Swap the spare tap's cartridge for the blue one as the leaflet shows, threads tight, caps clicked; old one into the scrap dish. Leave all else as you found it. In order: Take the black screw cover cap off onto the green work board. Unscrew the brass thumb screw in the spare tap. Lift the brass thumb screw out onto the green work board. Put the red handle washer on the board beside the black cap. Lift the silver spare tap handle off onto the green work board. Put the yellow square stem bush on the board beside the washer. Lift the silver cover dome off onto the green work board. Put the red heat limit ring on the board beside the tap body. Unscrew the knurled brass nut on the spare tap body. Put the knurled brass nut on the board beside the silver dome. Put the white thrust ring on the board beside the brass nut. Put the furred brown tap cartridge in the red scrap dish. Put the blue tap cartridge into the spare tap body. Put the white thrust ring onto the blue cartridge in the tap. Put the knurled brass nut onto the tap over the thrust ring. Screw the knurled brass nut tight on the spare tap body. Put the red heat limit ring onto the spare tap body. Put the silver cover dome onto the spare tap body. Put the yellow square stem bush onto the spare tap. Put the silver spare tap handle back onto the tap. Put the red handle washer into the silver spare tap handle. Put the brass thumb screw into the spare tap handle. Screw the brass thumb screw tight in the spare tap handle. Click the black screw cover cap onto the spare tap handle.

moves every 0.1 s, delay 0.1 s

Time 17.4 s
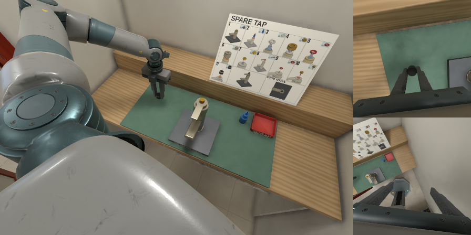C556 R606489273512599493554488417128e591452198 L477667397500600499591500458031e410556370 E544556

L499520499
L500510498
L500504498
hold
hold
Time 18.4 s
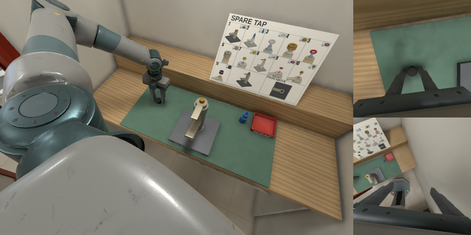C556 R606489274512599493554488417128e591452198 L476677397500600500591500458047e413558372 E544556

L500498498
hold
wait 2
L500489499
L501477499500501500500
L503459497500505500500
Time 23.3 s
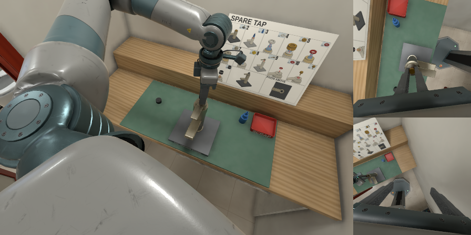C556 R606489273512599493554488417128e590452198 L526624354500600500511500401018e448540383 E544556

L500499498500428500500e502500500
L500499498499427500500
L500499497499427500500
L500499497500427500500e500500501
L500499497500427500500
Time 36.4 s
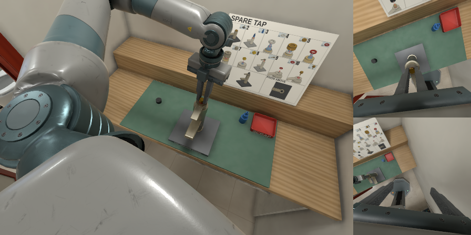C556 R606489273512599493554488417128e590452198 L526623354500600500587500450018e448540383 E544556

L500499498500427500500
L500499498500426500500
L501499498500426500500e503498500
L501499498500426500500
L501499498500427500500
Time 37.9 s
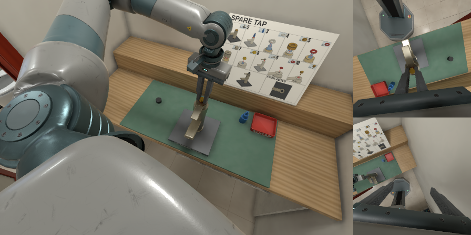C556 R606488273512599493554488417128e590452198 L526622354500600500411500546018e448539383 E544556

L501498499500426500500
L501498499500426500500
L501498499500426500500e502500500
L500498499500437501500
L500498498500459501500
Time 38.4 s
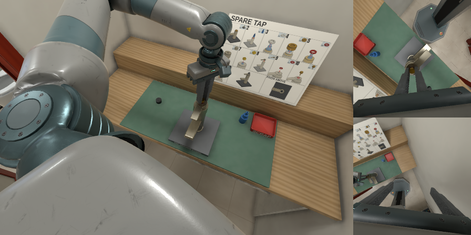C556 R606489273512599493554488417128e591452198 L526623354500600500417500445018e448540383 E544556

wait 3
L500498498500500500500
hold
L500498498500500500514
hold
hold
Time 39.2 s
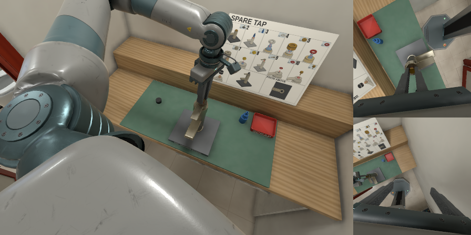C556 R606489273512599493554488417128e590452198 L526623354500600500433500426018e448540383 E544556

hold
hold
hold
L500500499500503500500
L500500499500521500500
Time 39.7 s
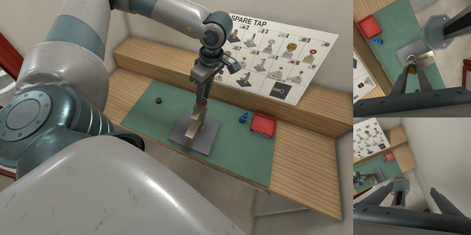C556 R606489273512599493554488417128e590452198 L526622354500600500433500426032e448540383 E544556

L500500499500544500500e502498500
L500499499500562500500
L500499499500570500500
L500499498500573500500
L500499498500574500500e500500501
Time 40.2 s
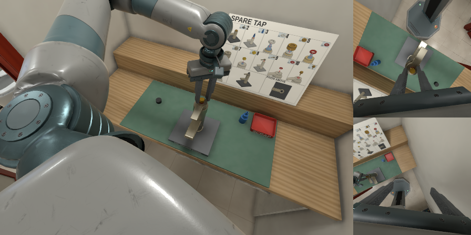C556 R606489273512599493554488417128e590452198 L526623354500600500401500487032e448540383 E544556

L500499498500574500500
L500499499500574500500
L500499499500573499500e502499499
L499499499500573499500
L499499498500573499500
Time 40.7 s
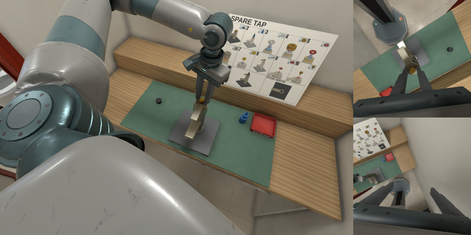C556 R606489273512599493554488417128e591451198 L526623354500600500440500580032e448540383 E544556

L499499498500574500500e502498500
L500499498500574500500
L500499499500574500500
L500499499500574500500e502499500
L500499499500574500500
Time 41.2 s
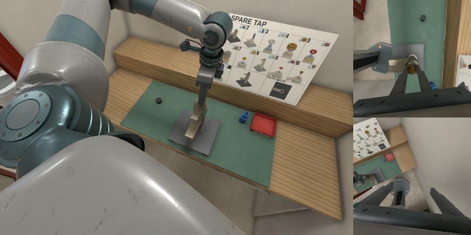C556 R606489273512599493554488417128e590452198 L526623354500600500541500591032e448540383 E544556

L500499498500573500500
L500499498500573500500e500500501
L500499498500573500500
L500499499500574500500
L500499499500574500500e502499500
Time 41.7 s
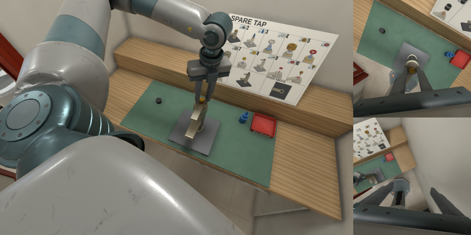C556 R606489273512599493554488417128e590452198 L526623354500600500600500508032e448540383 E544556

L500499499500574500500
L500499499500572500500
L500499498500554500500
L499499498500531500468
Le501497500
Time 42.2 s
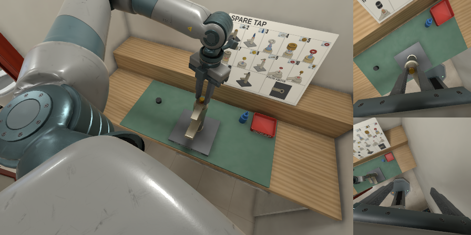C556 R606489273512599493554488417128e590452198 L526623354500600500564500423032e448540383 E544556

hold
L500499498500501500500
L500499498500499500500
L500499498500481500500
L500499498500458500500
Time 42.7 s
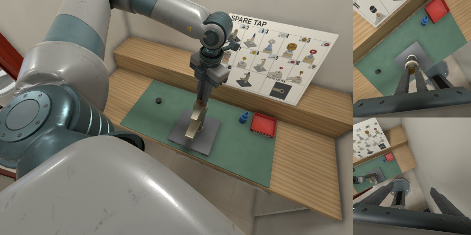C556 R606489273512599493554488417128e590452198 L526623354500600500560500420017e448539383 E544556

L500499498500439500500e502500500
L500499498500430500500
L500499498500427500500
L500499498500426500500e502501500
L500499498500426500500
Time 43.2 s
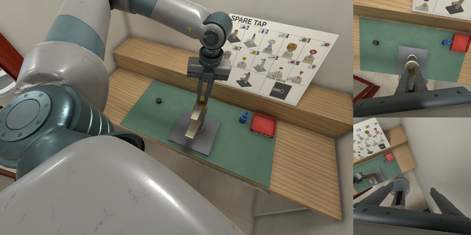C556 R606489273512599493554488417128e590452198 L526623354500600500600500496017e448540383 E544556

L500499498500427500500
L500499498500427500500e502500500
L501499498500427500500
L501499498500426500500
L501499498500426500500e503498500
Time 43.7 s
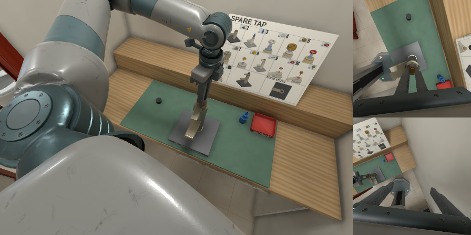C556 R606489273512599493554488417128e591452198 L526623354500600500552500585017e448540383 E544556

L501499498500426500500
L501499498500426500500
L501499498500426500500
L501499498500426500500e502500500
L501499498500427500500
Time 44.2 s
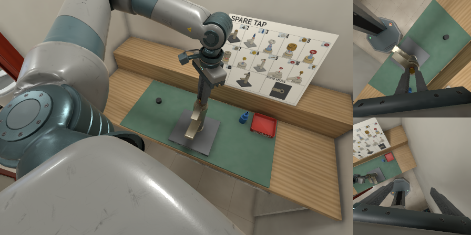C556 R606489274512599493554488417128e591452198 L526623354500600500450500587017e448540383 E544556

L501499498500427500500
L501499498500426500500e502499500
L501499498500426500500
L501499498500426500500
L501499498500426500500
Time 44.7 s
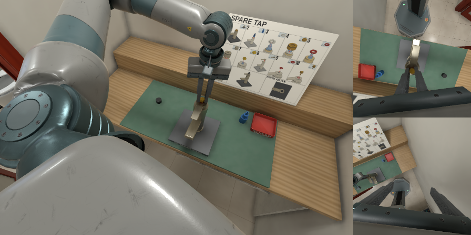C556 R606488273512599493554488417128e591452198 L526623354500600500400500499017e448539383 E544556

L501499498500427500500e502499500
L501499499500443500500
L501499499500467500500
L500499499500486500500
hold
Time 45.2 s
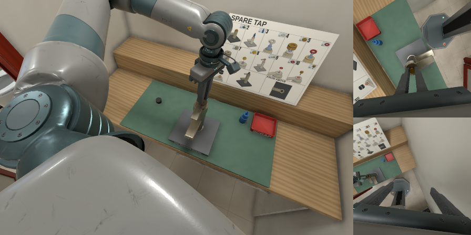C556 R606488273512599493554488417128e591452198 L526622354500600500432500427017e448539383 E544556

hold
hold
L500499498500500500515
hold
L500499498
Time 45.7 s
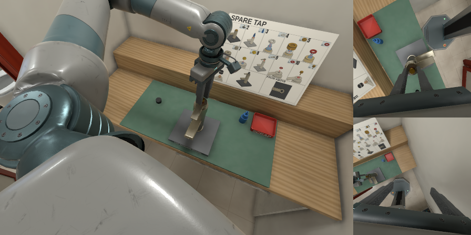C556 R606488274512599493554488417128e590452198 L526622354500600500433500425032e448539383 E544556

hold
L500499499500507500500
L500499499500528500500
L500499499500549500500
L500499498501564500500e501500501
L500499498501569500500
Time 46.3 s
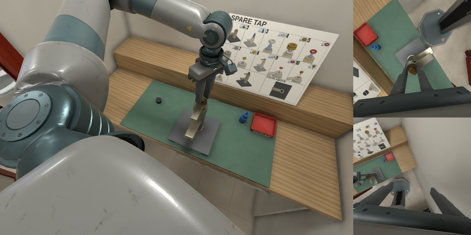C556 R606488273512599493554488417128e590452198 L526622354500600500417500445032e448540383 E544556

L500499498500571500500
L500499499500571500500e502498500
L500499499500571500500
L500498499500572499500
L500498498500572499500e499500500
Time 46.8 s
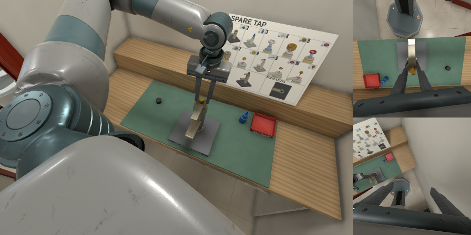C556 R606489273512599493554488417128e590452198 L526623354500600500409500541032e448540383 E544556

L500499498500572500500
L500499498500571500500
L500499499500571500500e502499500
L500499499500571500500
L499499499500572500500
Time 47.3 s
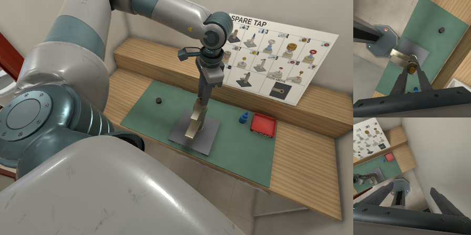C556 R606489273512599493554488417128e590452198 L526623354500600500489500599032e448540383 E544556

L500499498500572500500e500499501
L500499498500572500500
L500499499500571500500
L500499499500571500500e502500500
L500499499500571500500
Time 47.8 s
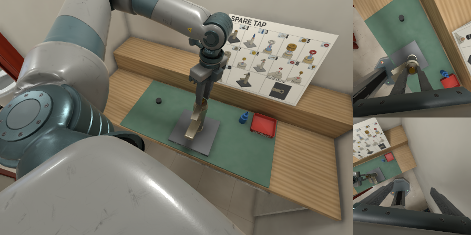C556 R606489273512599493554488417128e591452198 L526623354500600500586500552032e448540383 E544556

L500499499500572500500e501497500
L500499498500572500500
L500499498500572500500
L499499498500571500500e501499500
L499499499500571500500
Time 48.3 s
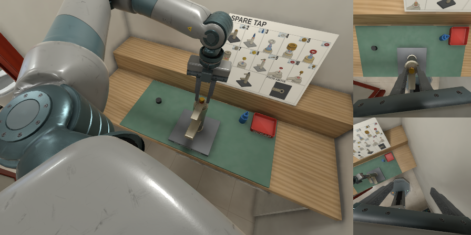C556 R606489273512599493554488417128e590452198 L526623354500600500588500453032e448540383 E544556

L500499499500571500500
L500499498500565500500
L500499498500544500500
L500499499500523500468
hold
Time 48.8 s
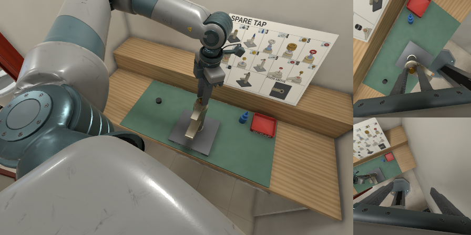C556 R606489273512599493554488417128e590452198 L526623354500600500521500402029e448540383 E544556

L500499498
hold
hold
hold
L500499498500477500500e502497500
L500499498500454500500
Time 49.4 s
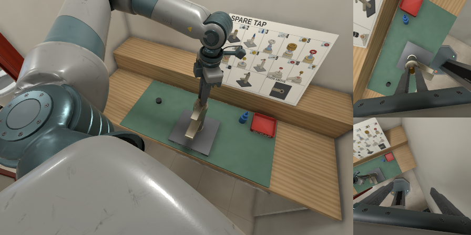C556 R606489273512599493554488417128e590452198 L526623354500600500518500402018e448540383 E544556

L500499498500436500500
L500499498500430500500e501499500
L500499498500429500500
L500499498500429500500
L500499497500429500500e502500500
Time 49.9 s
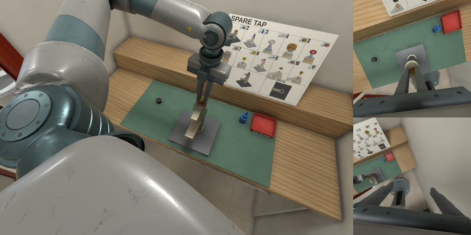C556 R606489273512599493554488417128e591452198 L526623354500600500589500454018e448540383 E544556

L500499497500428500500
L500499497500428500500
L500498497500428500500e502500500
L501498497500428500500
L501498497500428500500
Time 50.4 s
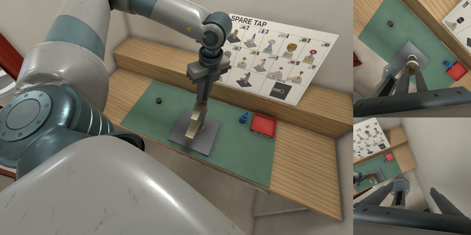C556 R606489273512599493554488417128e591452197 L526623354500600500585500553018e448540382 E544556

L501498497500429500500e504498500
L501498498500429500500
L501498498500429500500
L501498498500428500500e502499500
L501498498500428500500
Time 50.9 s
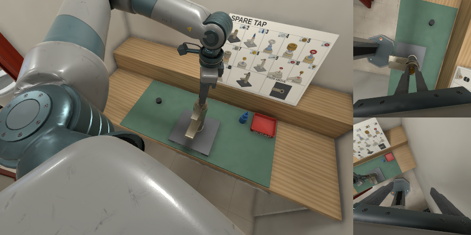C556 R606489273512599493554488417128e591452198 L526623354500600500499500600018e448540383 E544556

L501498498500428500500
L501498498500428500500e500501501
L501498498500428499500
L501498499500428500500e502498500
L501498499500428500500
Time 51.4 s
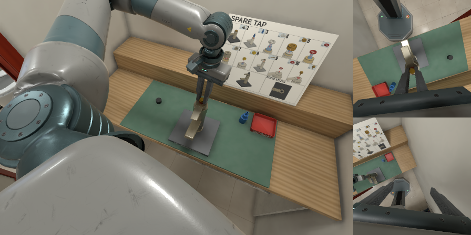C556 R606489273512599493554488417128e591452198 L526623354500600500413500549018e448540383 E544556

L501498499500429500500
L501498499500429500500e501500500
L501498499500428500500
L500498499500432500500
L500499498501451500500
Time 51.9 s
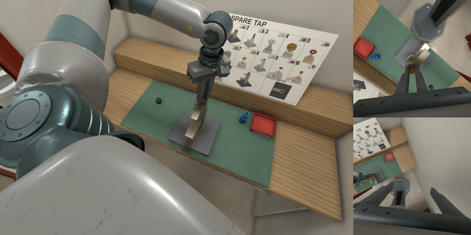C556 R606489274512599493554488417128e591452198 L526622354500600499418500442018e448540383 E544556

L500499498
L500496498500490500500
L500493499
hold
hold
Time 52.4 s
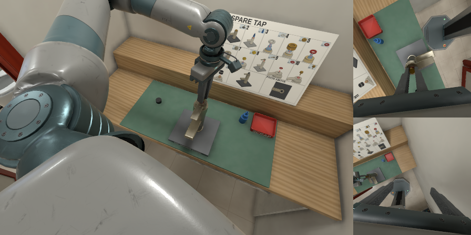C556 R606489273512599493554488417128e590452198 L526621354500600500434500425018e448540383 E544556

hold
hold
L500494498
L500489498
L500481498e500489499
L501476497501504500500e504485498
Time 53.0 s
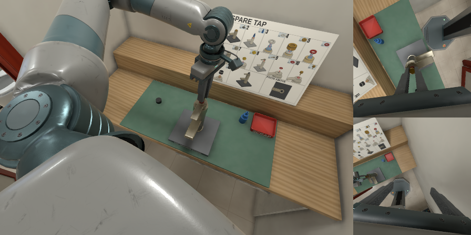C556 R606489273512599493554488417128e590452198 L526620354500600500434500425018e447539382 E544556

L510476490500523500500e513485500
L520481482500544500500e529489501
L531493474500560501500e545495503
L538506470500566500500e555502502
L541516467500568500500e559508501
